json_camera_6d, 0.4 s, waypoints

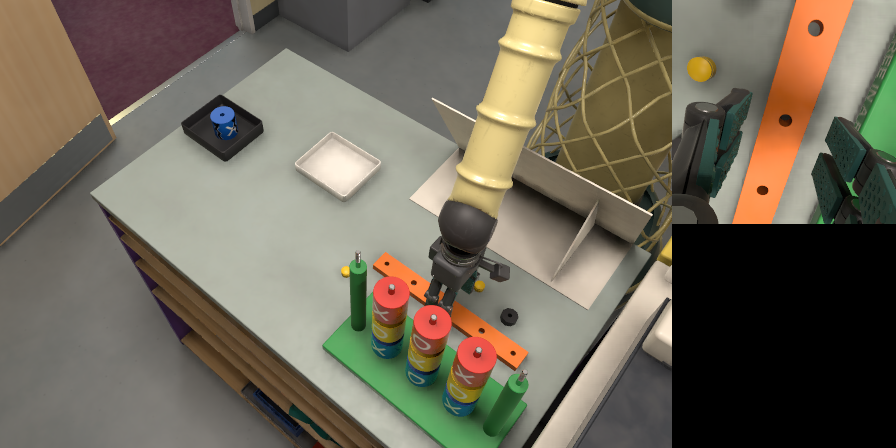R 209 128 1102, 4 57 82, -66 63 -41, 58. Camera 1045, -3 -57 -82
{"arm": {"position": [0.209, 0.128, 1.102], "rotation": [0.749, 0.525, -0.404, -0.661, 0.630, -0.408], "gripper": 0.058}}

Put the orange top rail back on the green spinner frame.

{"arm": {"position": [0.210, 0.154, 1.136], "rotation": [0.750, 0.526, -0.402, -0.661, 0.625, -0.415], "gripper": 0.058}}
